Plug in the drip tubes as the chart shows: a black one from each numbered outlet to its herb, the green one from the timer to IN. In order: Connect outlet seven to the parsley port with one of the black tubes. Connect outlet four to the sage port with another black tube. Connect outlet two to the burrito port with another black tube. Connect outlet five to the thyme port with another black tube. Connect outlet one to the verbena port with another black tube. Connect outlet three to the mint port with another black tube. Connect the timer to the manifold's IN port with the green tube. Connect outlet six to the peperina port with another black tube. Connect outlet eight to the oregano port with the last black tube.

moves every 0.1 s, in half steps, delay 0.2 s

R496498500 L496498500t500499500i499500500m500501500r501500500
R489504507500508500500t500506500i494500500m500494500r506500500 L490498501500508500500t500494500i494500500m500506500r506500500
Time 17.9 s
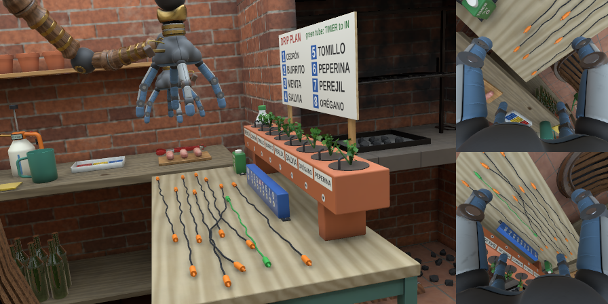C511 R473520524500600500471500596195t500390679i609500679m500609679r391500679e429412436 L448540655500600500530500404195t500610679i610500679m500390679r390500679e351477694

R475512516500522500500t500512500i489500500m500489500r511500500 L478498504500522500500t500488500i488500500m500512500r512500500
R456524528500538500500t500511500i489500500m500489500r511500500 L463498508500538500500t500489500i488500500m500511500r512500500
R439534538500552500500t500508500i489500500m500489500r511500500 L449498509500554500500t500491500i489500500m500511500r511500500e469482533
R432538547500558498500t500506500i489500500m500489500r511500500 L443498510500562500500t500495500i489500500m500511500r511500500e466476541
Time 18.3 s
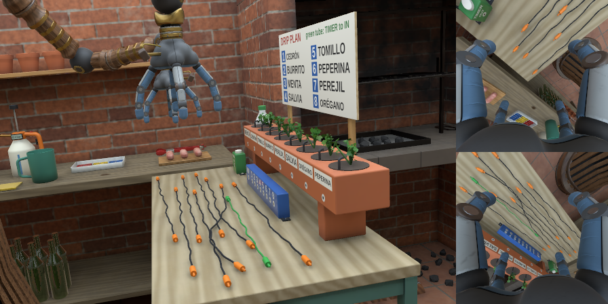C511 R468524527500600500487500599178t500401679i599500679m500599679r401500679e429416437 L444540655500600500513500401177t500599679i598500679m500401679r402500679e347477697

R432538549498560498500t500505500i489500500m500489500r511500500 L441498512498564500500t500495500i489500500m500511500r511500500e466474541
R434540548500562500500t500506500i489500500m500489500r511500500 L439498512498564502500t500494500i489500500m500511500r511500500e466472539
R436542548500562500500t500507500i489500500m500489500r511500500 L441498514500564502500t500493500i489500500m500511500r511500500e466466539
R444536542500554500500t500508500i489500500m500489500r511500500 L441498512500562502500t500492500i489500500m500511500r511500500e468464539
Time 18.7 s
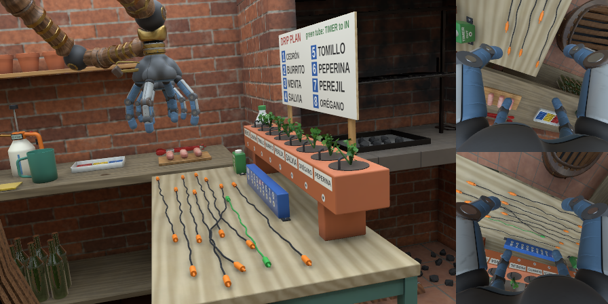C511 R454533537500600500533500594157t500409679i586500679m500586679r414500679e428430441 L431539657501600500465501406157t500591679i585500679m500414679r415500679e338471706

R457526530500540500500t500508500i489500500m500489500r511500500 L441498514498562502500t500492500i489500500m500511500r512500500e466462539
R473514517500524500500t500508500i489500500m500489500r511500500 L439498516498564502500t500491500i488500500m500512500r512500500e466458539
R489504507t500509500i489500500m500489500r511500500 L439496516500562502500t500491500i488500500m500512500r512500500e467456537
Rt500509500i488500500m500488500r512500500 L447496513500554502500t500491500i488500500m500512500r512500500e473460531
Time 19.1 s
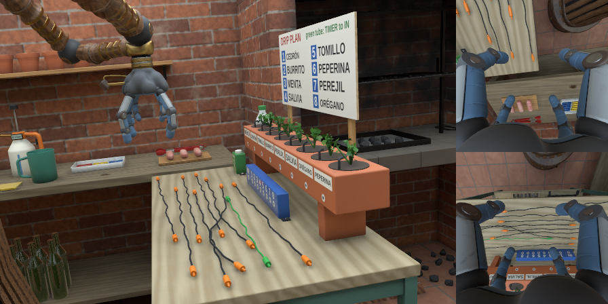C511 R445539544500600500561500579134t500419679i573500679m500573679r427500679e427442445 L418539660501600500424500434133t500581679i572500679m500428679r429500679e329463715

Rt500509500i488500500m500488500r512500500 L461498510498542502500t500491500i488500500m500512500r512500500e480468524
Rt500510500i488500500m500488500r512500500 L476500506498524502500t500490500i488500500m500512500r512500500e491480513
Rt500511500i487500500m500487500r513500500 L490498501500508500500t500488500i488500500m500512500r512500500
Rt500512500i487500500m500487500r513500500 Lt500488500i487500500m500513500r513500500
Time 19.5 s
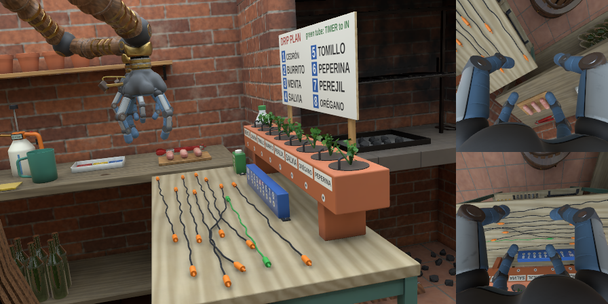C511 R444539544500600500561500579108t500431679i559500679m500559679r441500679e427442445 L409539663500600500408500462106t500569679i557500679m500442679r443500679e323456720

Rt500512500i487500500m500487500r513500500 Lt500488500i487500500m500513500r513500500
Rt500513500i487500500m500487500r513500500 L498500500t500487500i487500500m500513500r513500500
Rt500513499i487500499m500487499r513500499 Lt500487500i487500500m500513500r513500500
Rt500513499i486500499m500486499r513500499 Lt500487500i487500500m500513500r513500500
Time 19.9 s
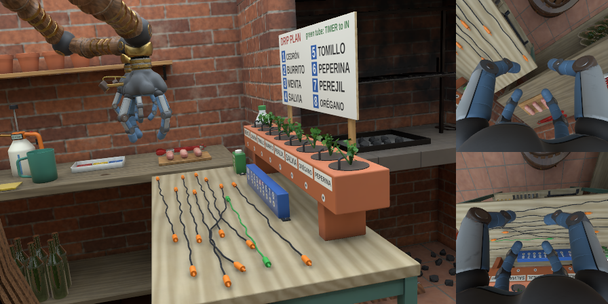C511 R445539544500600500561500579077t500446679i543500679m500543679r457500679e427442445 L409539663500600500407500462075t500553679i542500679m500458679r458500679e323456720

R496498498t500513500i487500500m500487500r513500500 L496498498t500487499i487500499m500513499r513500499
Rt500512500i488500500m500488500r512500500 Lt500487499i488500499m500512499r508500499
R496498498t500512500i495500500m500495500r505500500 Lt500487500i494500500m500506500r506500500
Rt500512500i495500500m500495500r505500500 L498498500t500489500i496500500m500504500r505500500
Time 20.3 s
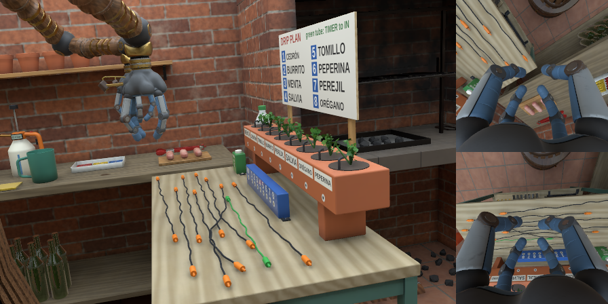C511 R444539544500600500561500579045t500463679i528500679m500528679r472500679e426442445 L409539663500600500407500462043t500536679i527500679m500473679r473500679e323456720

Rt500506500i498500499m500498499r502500499 Lt500500499i497500499m500503499r503500499
Rt500506497i485500494m500485494r515500494 Lt500493496i486500493m500515493r515500493
R498500498t500503500i499500500m500499500r502500500 L498500498t500496500i499500500m500501500r501500500
R498510498t500505498i495500497m500495497r505500497e502512502 L498510498t500498502e508512499
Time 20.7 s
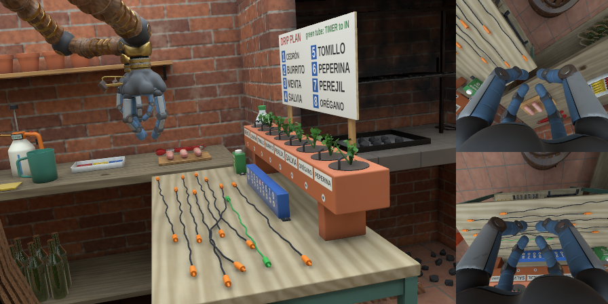C511 R444539544500600500561500579028t500474678i521500678m500521678r479500678e426442445 L409539663500600500407500462028t500528677i520500677m500480677r479500677e323456720

R498528498t500512495i486500492m500486492r513500492e502530502 L498526498t500500502e506528501
R498542498t500501501i504500502m500504502r496500502e502542504 L498540500t500497498i495500497m500505497r505500497e506542499
R498546500t500501500i498500500m500498500r502500500e502544504 L498546500t500498500i501500500m500499500r499500500e504546498
R498544500t500494504i511501505m500510505r490500505e502544504 L498544498i502500501m500498501r498500501e504544498
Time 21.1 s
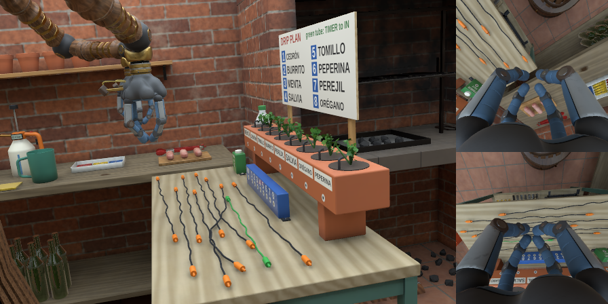C511 R444545544500600500561500579010t500483675i512499674m500512674r488500673e426448445 L409545663500600500407500462025t500524678i521500678m500479678r479500678e323461721

R498534498t500497502e502540502 L498534498e506538499
R498518498e502524502 L498518498e506524501
Ri503500501m500503501 Le506508499
hold
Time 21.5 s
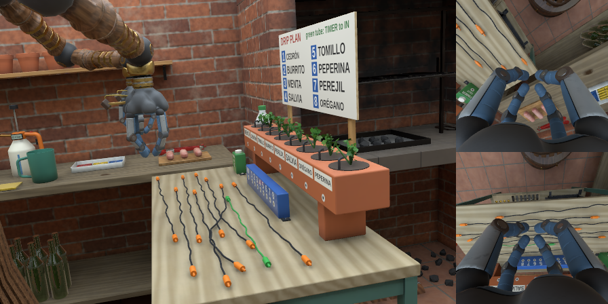C511 R444552544500600500561500579024t500477679i522500678m500521678r479500678e426456445 L409553663500600500407500462025t500523679i522500679m500478679r478500679e323469721

L496500500
hold
hold
B503498499
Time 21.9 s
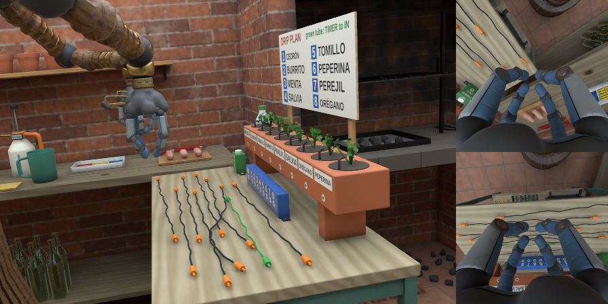C511 R444552544500600500561500579026t500477679i523500678m500522679r478500678e426455445 L409553663500600500407500462025t500523679i522500679m500478679r478500679e323469721

B510494496
B519488492
L506500495 B527483489
B534478486
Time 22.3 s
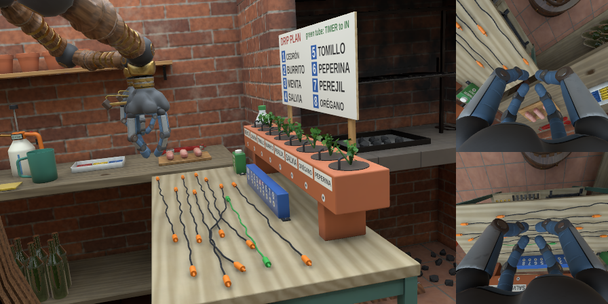C511 R448552542501600499562500578026t500477679i523500678m500522679r478500678e430456442 L414552661501600500407501463025t500523679i522500679m500478679r478500679e330469719

B540475483
B542474482
B541474483
B538475484
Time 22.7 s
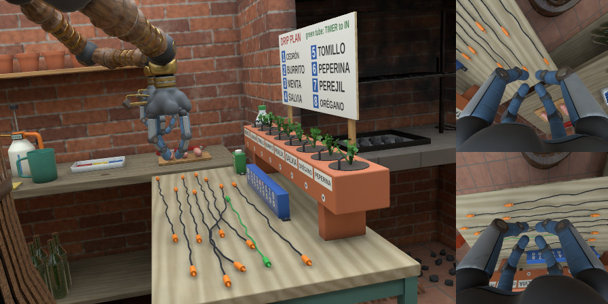C511 R467553529500600500566500575026t500477679i523500678m500522679r478500678e443456431 L440553650500600500405500468025t500523679i522500679m500478679r478500679e357469712

B534479486
B527483488
B519488492
B510494496
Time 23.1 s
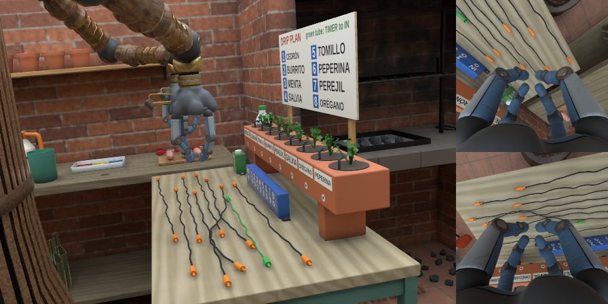C511 R483553517500600500569500572026t500477679i523500678m500522679r478500678e454455420 L460553639500600500404500472025t500523679i522500679m500478679r478500679e380469706

hold
hold
hold
hold
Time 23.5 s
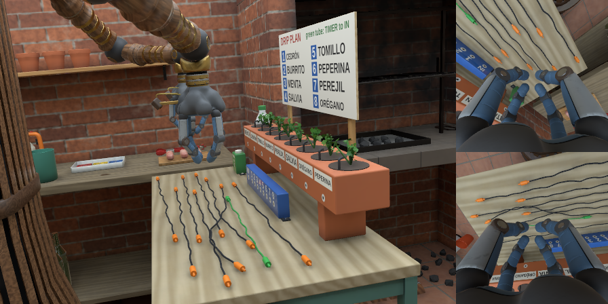C511 R484552515500600500570500572026t500477679i523500678m500522679r478500678e456455418 L463552637500600500404500473025t500523679i522500679m500478679r478500679e383469704

hold
hold
hold
hold
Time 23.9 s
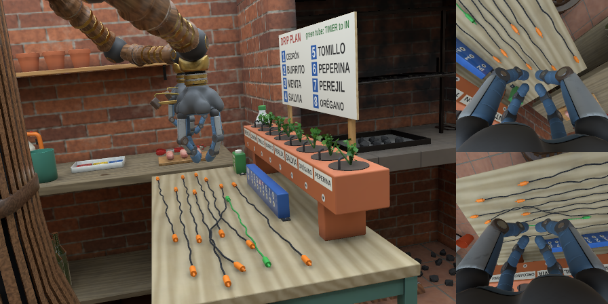C511 R485552515500600500570500572026t500477679i523500678m500522679r478500678e456456419 L463553637500600500404500473025t500523679i522500679m500478679r478500679e384469704

hold
R507504492500510500500 L505504493500494498500
R521512483500520500500 L515512485500488498500
R535520474500530500500 L529520473499482496500
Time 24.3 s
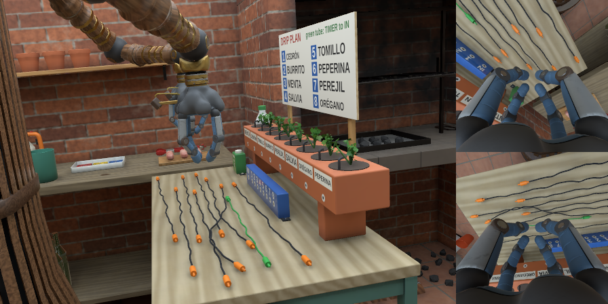C511 R485553515500600500572500570026t500477679i523500678m500522679r478500678e456456418 L464553637501600500404501471025t500523679i522500679m500478679r478500679e384470704

R546526466500540500500 L540528465497476495500
R549528461500544500500 L545532460497470495500
R547528461500544498500 L545532460499468494500
R547526463500544498500e486522501 L545532460500470492500
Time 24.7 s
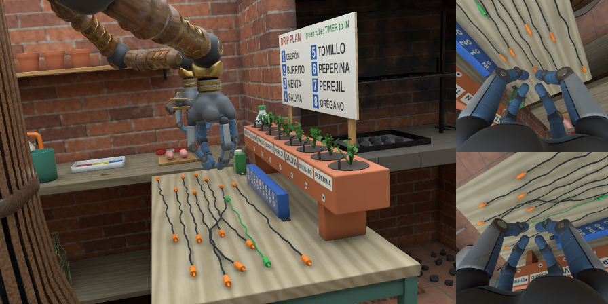C511 R495558508499600500588501547026t500477679i523500678m500522679r478500678e451461417 L472559630503600498411502454025t500523679i522500679m500478679r478500679e389478697

R548526465500544498500e491520504 L547532460500470492500
R549526463500544498500 L547532460500468492500
R551526463500542498500 L547532460500468490500e530536451
R549526463500542498500 L545532460500468490500e530532451
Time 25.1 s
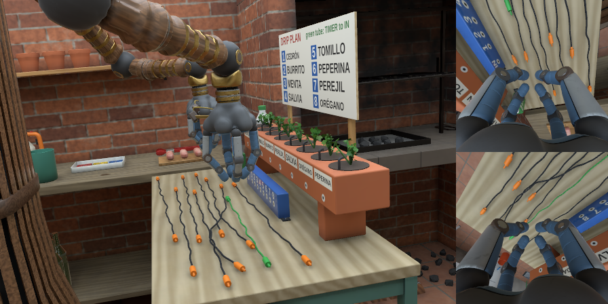C511 R507565500499600500599501515026t500477679i523500678m500522679r478500678e448466418 L483566621508600500425506434026t500523679i522500679m500478679r478500679e396488686

R551526463500544498500 L545532462500470492500
R551528463500544498500 L543534462500472492500
R551526463499542496500 L542538465500474492500
R549528463499542496500e509516523 L535544470501482494500
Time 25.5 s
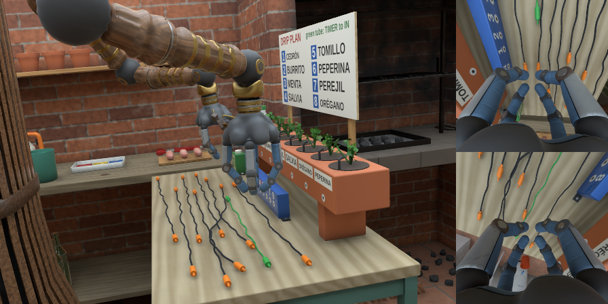C511 R519571491499600500598501481026t500477679i523500678m500522679r478500678e447472421 L494574612512599502442509419026t500523679i522500679m500478679r478500679e402495674

R547532463500538498500 L528550478501490496500
R542546469500526498500 L523554483501496496500e524510466
R533562475500514498500 L519556484e522508471
R526570478 L514552489e517508472
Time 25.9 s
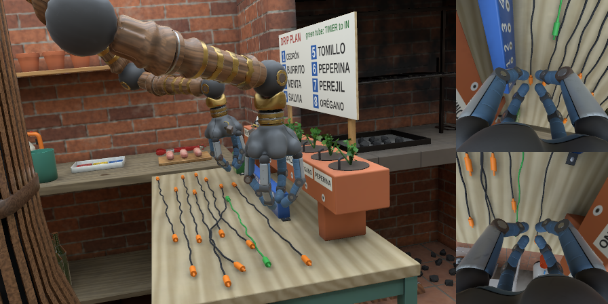C511 R529580483499600500589501455026t500477679i523500678m500522679r478500678e449476426 L501586607514599504451511414026t500523679i522500679m500478679r478500679e408499665

R521570481 L509544492e511506475
R511554492 L504530497
R502534500 L500518502
R498514500
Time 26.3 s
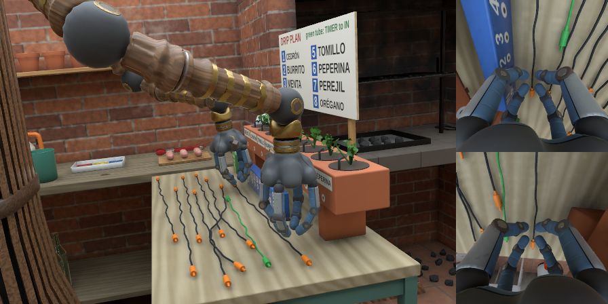C511 R535595479499600501588501453026t500477679i523500678m500522679r478500678e451481433 L504596604514599505451511414026t500523679i522500679m500478679r478500679e410500660

L496500501
hold
hold
hold
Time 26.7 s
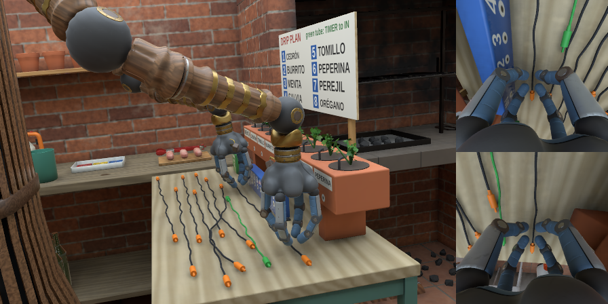C511 R535597478500600500588500453026t500477679i523500678m500522679r478500678e451482434 L504597605515599504451511414026t500523679i522500679m500478679r478500679e410501659

hold
R499496504
L498496500
hold
L498498502
hold
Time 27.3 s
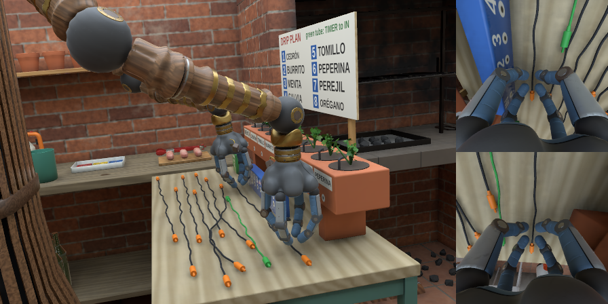C511 R535597479500600500588500453026t500477679i523500678m500522679r478500678e451482434 L504596604515599504451511414026t500523679i522500679m500478679r478500679e410501659

hold
R502500489500504498500 L495502513
R506504478500506498500 L489506527500502500500
R508508470500508500500 L487510535
R509514467500508500500 L489514537498502498500e489498517
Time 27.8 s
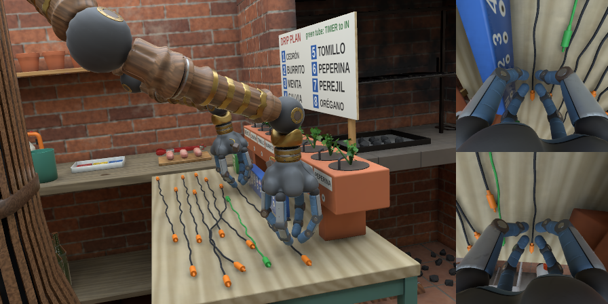C511 R536597477500600500587500452026t500477679i523500678m500522679r478500678e450482434 L504597606515599504450511414026t500523679i522500679m500478679r478500679e408501661

R506518480 L491520524
R501520494 L494522511
R498516500 L498518502
R498510500 L498512500
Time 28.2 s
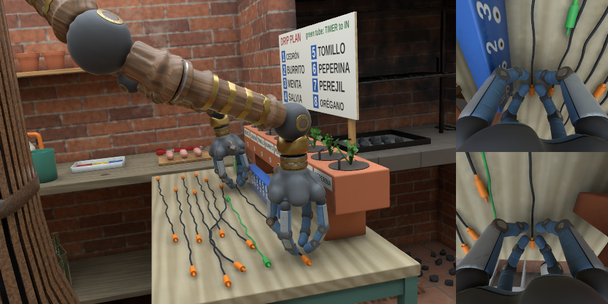C511 R538601472500600500585500448026t500477679i523500678m500522679r478500678e451483436 L502601612516599503449511414026t500523679i522500679m500478679r478500679e406501663

R498506500 L498512502
hold
Lr498501501
L498510502t500503502
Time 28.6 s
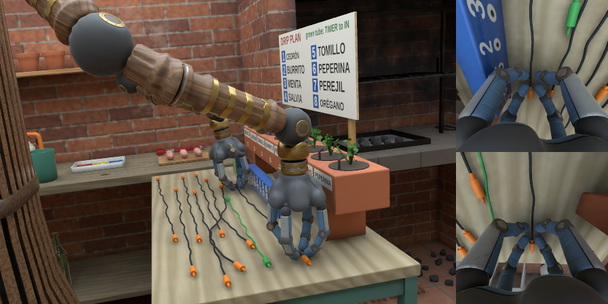C511 R537603472500600500585500448025t500478679i523500678m500522679r478500678e451484438 L502602612515599503449510414024t500521678i522500679m500478679r479499678e406501662

Lr498502502
R498504500m500501501 L498508502r497502502
R498502500t500502500i498500500m500498500r502500500e507496503 Lt500501502i497500500m500503500r500502502
Rt500504500i496500500m500496500r504500500 L498508502t500497501i495500500m500505500r503501501
Rt500505500m500495500 Li495500500m500505500r504501501
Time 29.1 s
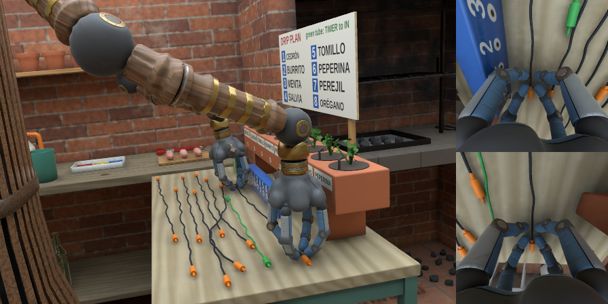C511 R537603472500600500585500448025t500478679i523500678m500522679r478500678e452483437 L502602612515599503449510414024t500521678i522500679m500478679r479499678e406501662

Rt500504500i496500500m500496500r504500500 Lt500496500i495500500m500505500r505501500
Rt500504500i496500500m500496500r504500500 Lt500496501i495500500m500505500r504500501
Rt500504500i496500500m500496500r504500500 Lt500501500i498500499m500502499r500501500
Rt500501500i499500500m500499500r501500500 Lt500497499i492500496m500508496r506500497
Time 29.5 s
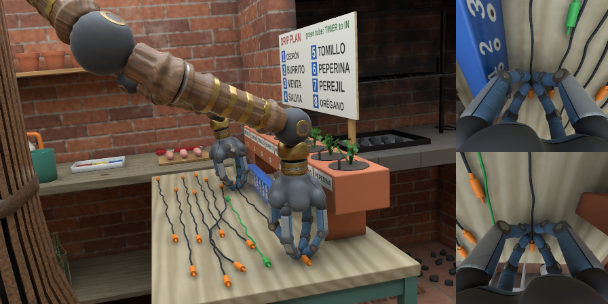C511 R538603472500600500585500448015t500483679i519500679m500518679r482500678e452483437 L502602612515599503449510414013t500516678i517500679m500483679r485500678e406501662

Rt500504498i494500497m500494497r506500497 Lt500493497i487500493m500513493r511500494
Rt500508496i488500494m500488494r512500494 Lt500491496i485500492m500515492r514500493
Rt500509495i486500492m500486492r514500492 Lt500494497
hold
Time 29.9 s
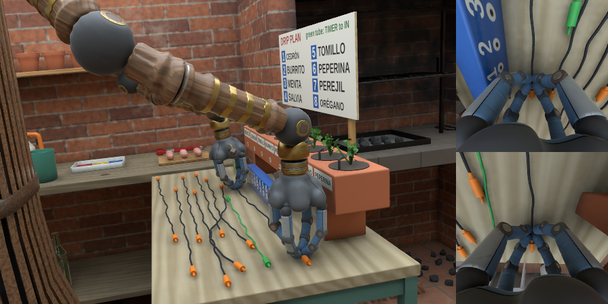C511 R538603471500600500585500448007t500487678i514500677m500514678r486499678e451483437 L502603612515599503449510414003t500511676i510500676m501488677r489501677e406502662

hold
hold
hold
hold
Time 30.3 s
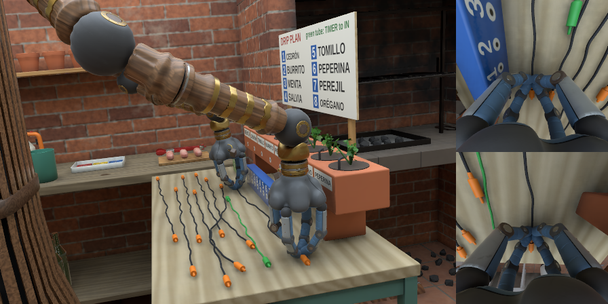C511 R538603471500600500586500448003t500489677i511500676m501512677r488498677e451483437 L502603612515599503449511414002t500511676i510500676m501488677r489501677e406502662

L498498502t500488493i480500487m499522486r521499487
L498492502t500480485i468500475m499534474r532499475
L498488500t500480486i469500476m499533475
L498488500t500483488i473500480m499529479r528499479
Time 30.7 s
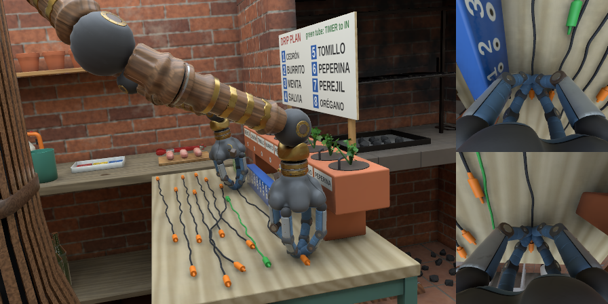C511 R538603471500600500585500448003t500489677i511500676m501512677r488498677e451483437 L502602612515599503449511414002t500511676i509500676m501489677r490501677e406502662

L496498501t500489493i481500487m499521486r520499486
L496506501t500500499i497500497m499505496r504499496
L498510500t500508502i509500502m499493501r493499501
L498510502t500509503i510500503m499492502r491499502
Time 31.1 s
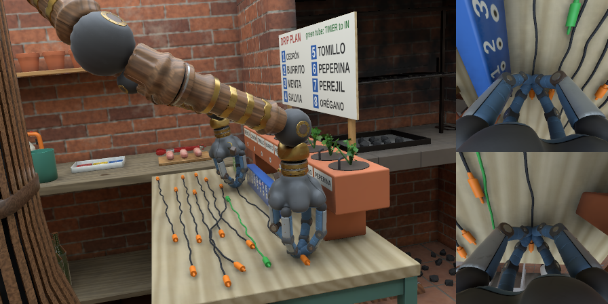C511 R538603471500600500586500448003t500489677i511500676m501512677r488498677e451483437 L502601612516599503449511414002t500511676i509500676m501489677r489501677e405502662

Lt500506502i510499503m499492502r491498502
Lt500506503i504500502m499496501r493499503
Lt500502502i498500500m500502500r498499502
Lt500499502i495500500m500505500r501500502
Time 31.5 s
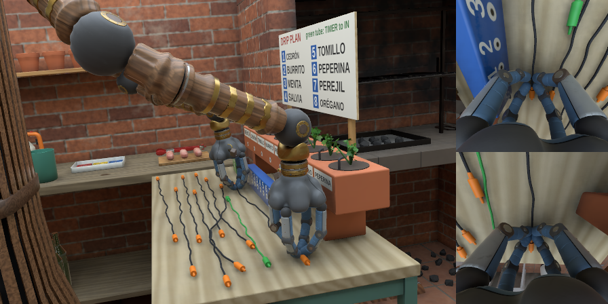C511 R538603471500600500586500448003t500489677i511500676m501512677r488498677e451483437 L502602612516599503449511414014t500515677i519500679m500481679r483500677e405502662

Li495500500
Lm500504500r502500502
Lt500494497i487500493m500513493r510501495
Lt500486492i476500485m500524485r521501487
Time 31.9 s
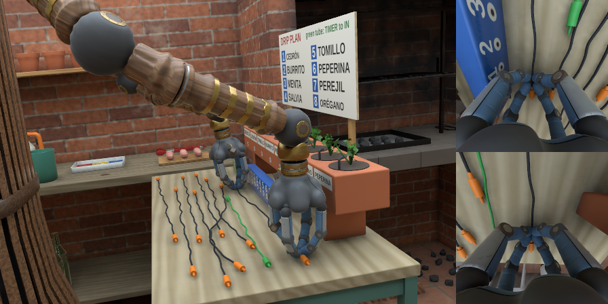C511 R538603471500600500586500448003t500489677i511500676m501512677r488498677e451483437 L502602612515599503449511414009t500513678i515500679m500485679r485499678e405502662

Lt500481488i470500479m500530479r528500480
Lt500478485i467500474m499534473r533499474
Lt500478484i467500473m499535472r533499473
hold
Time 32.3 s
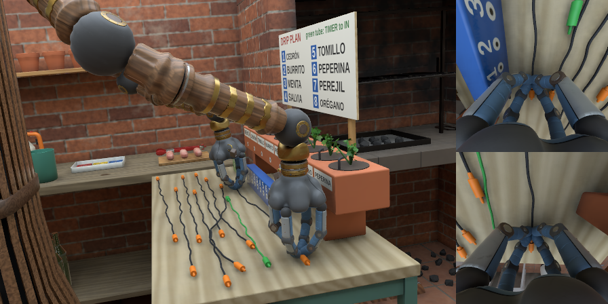C511 R538603471500600500586500448003t500489677i511500676m501512677r488498677e451483437 L502603612515599503449511414000t500509676i509500676m501489677r489501676e405502662

hold
R498494500t500513492i481500487m499479486r521502486 L498498500
R496488501t500521485i469500476m499468475r532502475 L496490501
R494472501t500523484i467500474m499466473r534502473 L494474501500502500500t500480486i469500476m499533475r531499476e508488511
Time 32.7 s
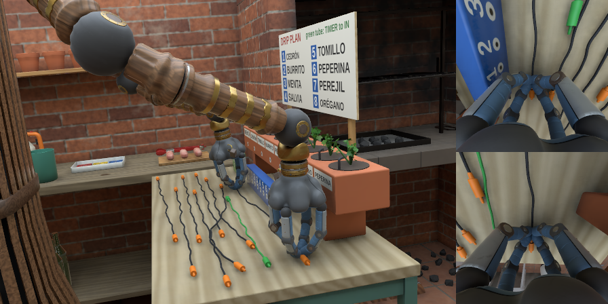C511 R538603471500600500586500448003t500489677i511500676m501511677r488498677e451483437 L502603612515599503449511414000t500509676i509500676m501489677r489501676e405502662

R488454502 L490456500500502502500t500485490i476500483m499526482r524499483e510484516
R477432507500496500500 L485434497500504508500t500491495i484500490m499518489r516499490e514480519
R466416513500490500500 L480416492497510515500e523472524
R459406519498486500500 L478404490498514519500t500487492i480500486m499522485r520499486e532464524
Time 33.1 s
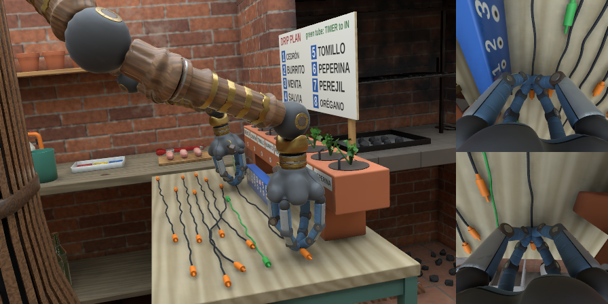C511 R536596472501600500586499448001t500490676i510500676m501510676r489499676e448480430 L501596612514599503448510415001t500509676i509500676m501489677r489501676e406499666

R453406528498480502500 L475400487498518519500t500484490i475500483m499526482r525499483e537462521
R446412544500472502500 L470406482499526515500t500482487i472500479m499530478r528499479e533462522
R439424558500464502500 L467410478502534508500t500479485i469500475m499533474r531499476e528462525
R434432567498458502500 L463414477501540506500t500477483i466500472m499536471r534499473e526460525
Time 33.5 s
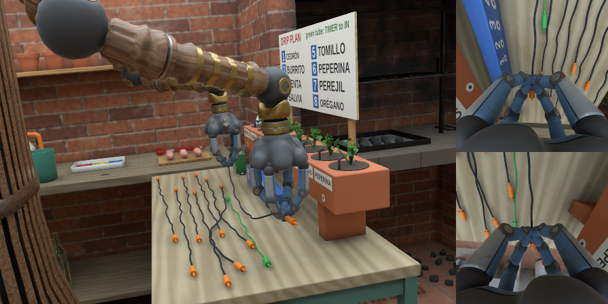C511 R527576477502600499592498460001t500490676i510500676m500510676r489498676e444473418 L495575609503600501438502422001t500510677i509500676m501489677r489501676e410492672

R433434571498456502500 L463416477501542504500e525460523
R432434574498454502500 L462416475502544502500e525460521
R433438571498454502500 L462418475502544502500e528458519
R440448572498454502500 L466430476500542502500e530460514
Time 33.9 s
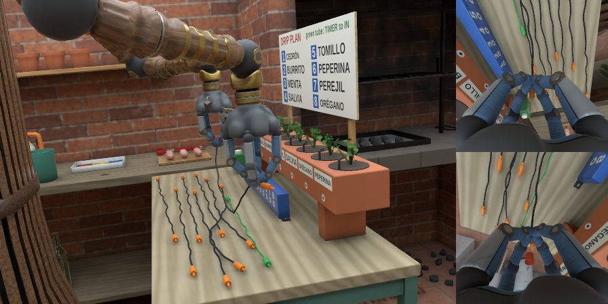C511 R513561491502600499600498491001t500490676i510500675m500510676r489498676e445466414 L488556604501600502417502444001t500509676i509500676m501489677r489501676e414483678

R446462573500454502500 L473444477500542502500e529462510
R454478573500454500500 L477462478500544502500
R458490574500456500500 L482474481502544502500
R461492576500456500500e548490543 L484478481502542500500
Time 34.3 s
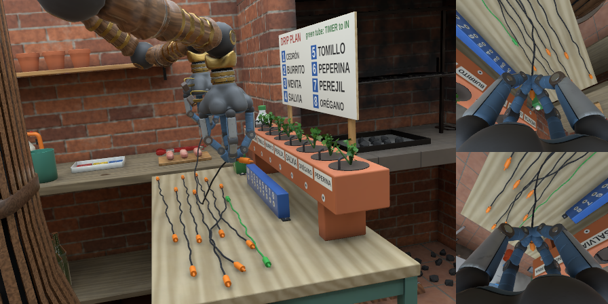C511 R501551506503600499597497525001t500490676i510500675m500511676r489498676e452461417 L481542598502600502404503474001t500509676i509500676m501489677r490501676e419475682

R462492573500454500500e550486545 L484478481500542500500
R462492571500454500500e547490547 L482478483500542500500
R462496571500456500500e543494550 L485480485500542500500
R471504567500460498500e540498553 L493488485500538500500
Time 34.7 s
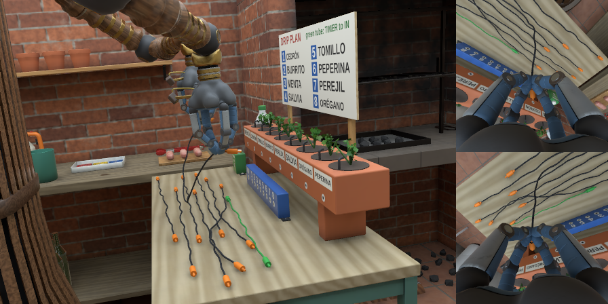C511 R493549522504600499582497557001t500490676i509500675m500511676r489498676e461459426 L478538594503600503400503507001t500509676i509500676m501489677r490501676e424470683

R484520561502464498500e533504552 L504502489500534500500
R508554547502474500500 L528530498500524500500
R529584533500484500500 L550558506500514500500
R540602526502490500500 L563574509500510500500e515510476
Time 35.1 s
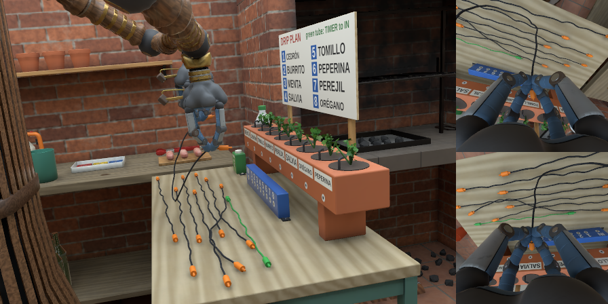C511 R488553537505600500562497578001t500490676i509500675m500511676r489498676e469460438 L478537592504600502406503534001t500509676i509500676m501489677r490501676e427466682

R546606525502492500500 L565578509500508498500e517510474
R544604523502492500500 L563576509500508498500e516516470
R541598520502494498500 L557576510499506496500e514520468
R537586513501496496500 L549572510499504496500e512520469
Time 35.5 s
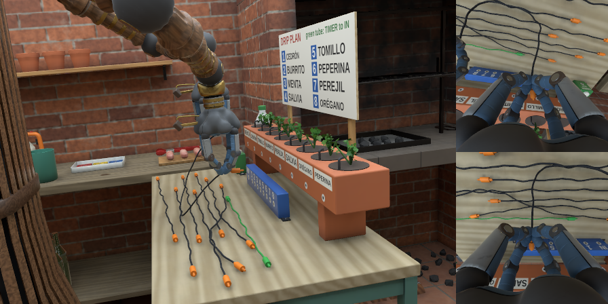C511 R498575543504600500555498584001t500490676i509501675m500511676r489498676e470469450 L492553593504600502409502542001t500509676i509500676m500489677r490501676e431468676

R534570507 L537564509e510520471
R526546505502500498500 L524546505
R517526503 L515526503
L506508501
